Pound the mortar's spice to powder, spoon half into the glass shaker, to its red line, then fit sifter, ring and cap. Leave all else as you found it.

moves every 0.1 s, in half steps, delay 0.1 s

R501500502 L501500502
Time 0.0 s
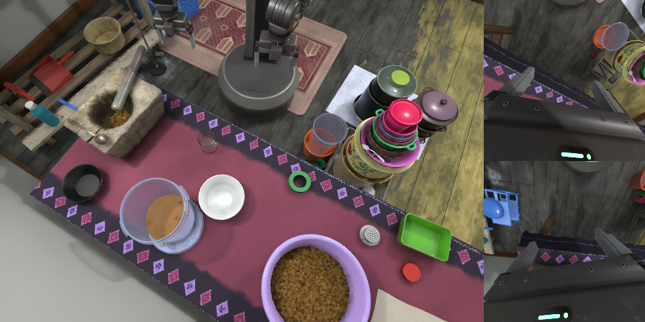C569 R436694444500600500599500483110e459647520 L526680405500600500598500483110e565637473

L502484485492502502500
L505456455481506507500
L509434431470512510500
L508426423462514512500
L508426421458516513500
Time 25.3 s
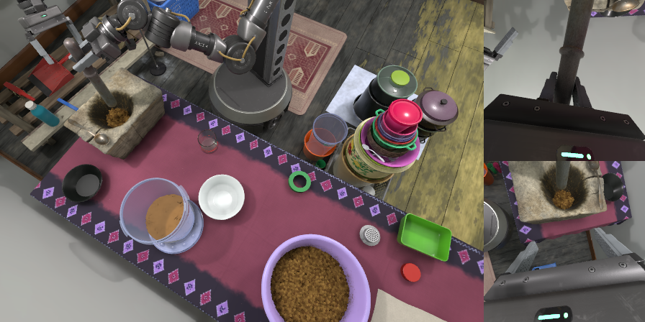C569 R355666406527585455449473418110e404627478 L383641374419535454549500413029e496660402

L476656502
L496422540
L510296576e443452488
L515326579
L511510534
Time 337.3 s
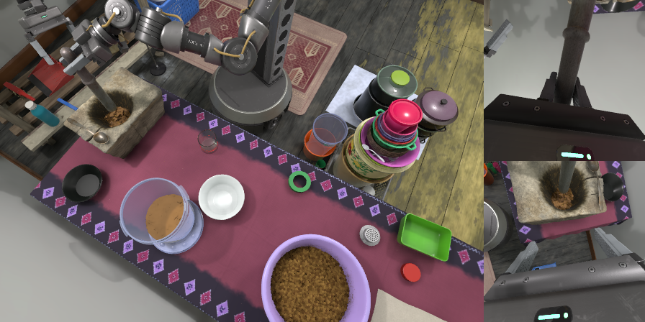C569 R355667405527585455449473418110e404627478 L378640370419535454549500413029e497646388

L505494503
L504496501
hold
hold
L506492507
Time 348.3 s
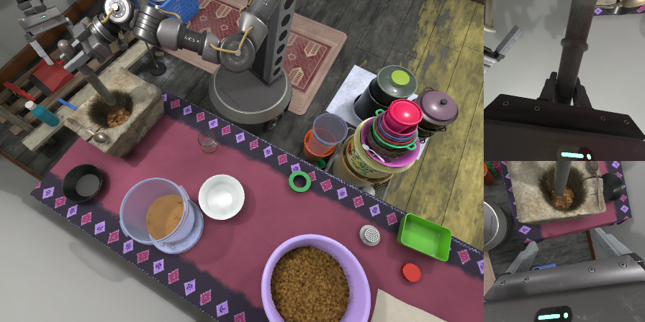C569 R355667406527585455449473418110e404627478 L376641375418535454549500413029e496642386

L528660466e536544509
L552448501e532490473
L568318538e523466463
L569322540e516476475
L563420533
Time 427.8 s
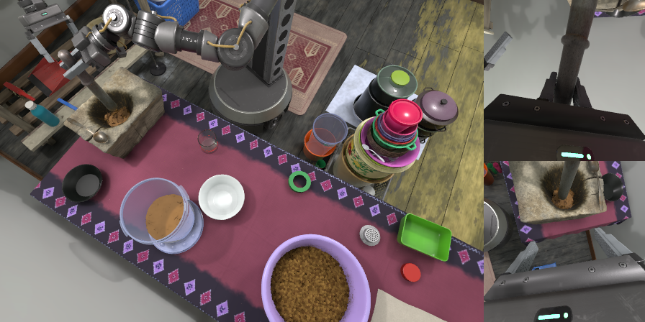C569 R355666406527585455449472418110e404627478 L373653371418534454549501413029e497642385

L512330582e469460494
L501322595e455462504
L503446572e474490511
L505632505e515528508
L508702446e529540507
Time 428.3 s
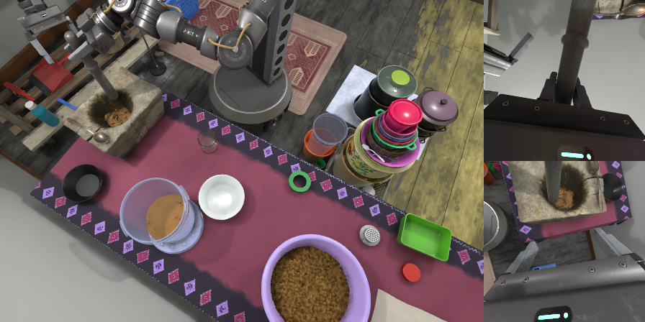C569 R355666406527585455449472418110e404627478 L377643384419535454549499413029e495642386

L506556445e515508494
L497338480e481452482
L492306502e468448488
L499410502e479474499
L503608487e509528512
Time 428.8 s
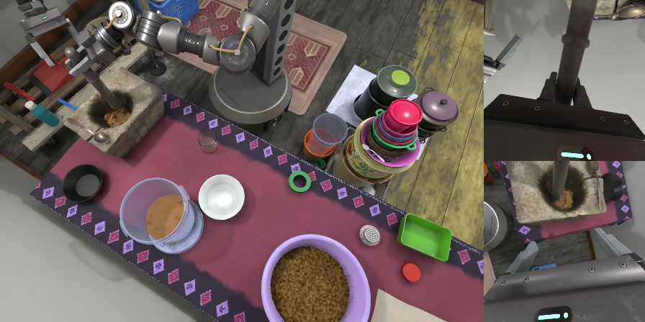C569 R355667405527585455449473418110e404627478 L376643375418535454549500413029e496639383

L504722462e520560528
L515606463e516528506
L517364487e495456474
L514298507e484440471
L508350508e478454487
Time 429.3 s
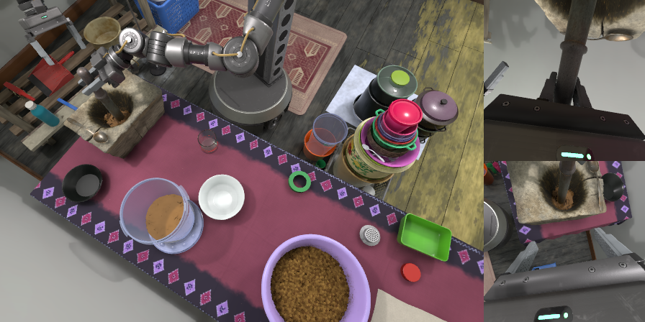C569 R355667405527585455449473418110e404627478 L377658370419536454549499413029e500643384

Le488488501
hold
hold
hold
hold
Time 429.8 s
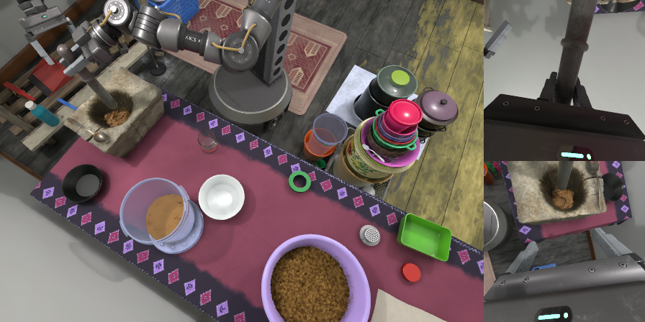C569 R355667405527585455449473418110e404627478 L377641369419535454549500413029e498637382

L556492541
L595512561
L572586543e557534489
L507654502e517528510
L465694476e484536531
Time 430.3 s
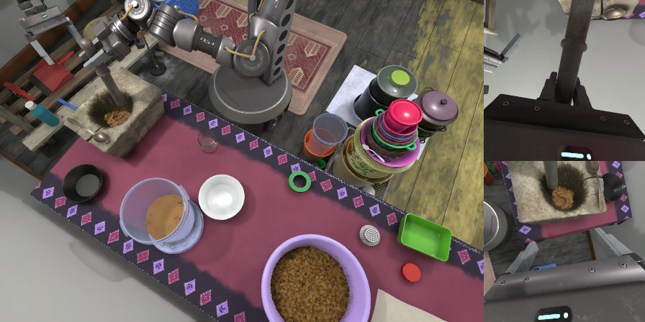C569 R355667405527585455449473418110e404627478 L388646377418534454549501413029e507643380

L464566483e472510520
L481378499e465462493
L493298506e461444488
L498338507e464456495
L496490507e483494507
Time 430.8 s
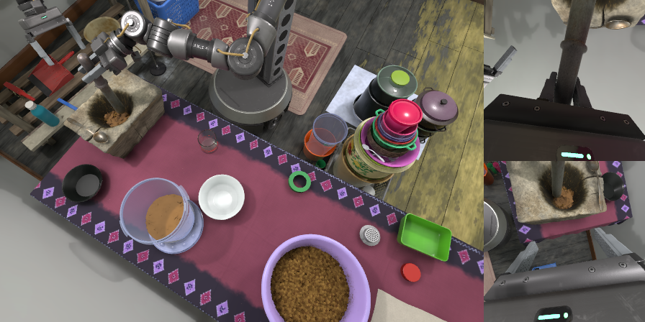C569 R354667405527585455449473418110e404627478 L381647373418535454549500413029e502640381

L481642497e495532520
L473726483e491558542
L503610472e504526514
L540410471e524468467
L566308468e537444446
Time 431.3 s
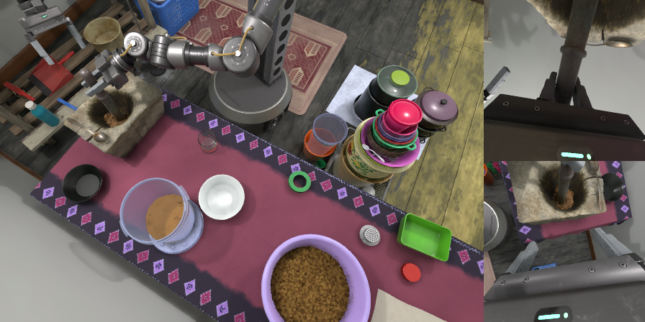C569 R355667405527585455449473418110e404627478 L377667371418534453549499413029e500644384

L568326459e538452455
L558438470e537486476
L513594494e517532510
L467688517e481562544
L458658530e460552550
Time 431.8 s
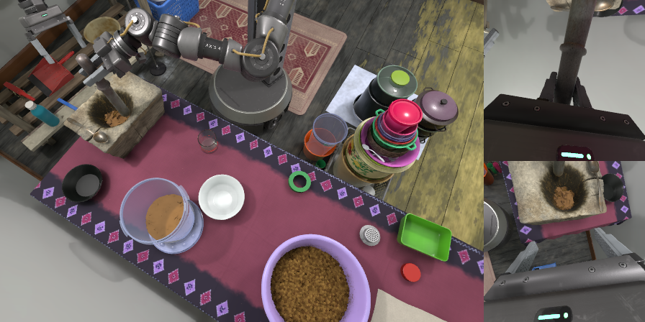C569 R355666406527585455449473418110e404627478 L389647364418534454549501413029e511639376

L478462525e463488510
L500310516e464438481
L509308510e466442482
L507418517e479480499
L491586519e494524516
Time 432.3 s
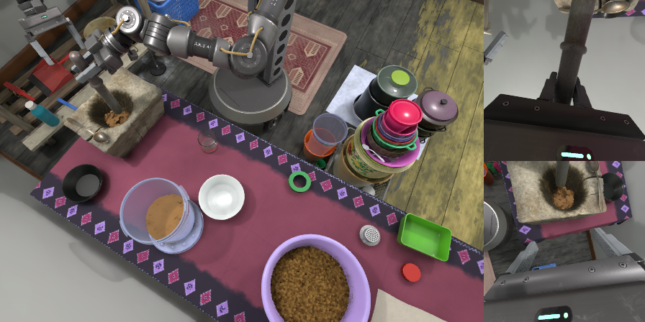C569 R355667405527585455449473418110e404627478 L383642368418535454549500413029e503638379

L472694518501500502500e488554539
L476674502e481546538
L485454460e476472496
L498310430e476418465
L500316415e481418466
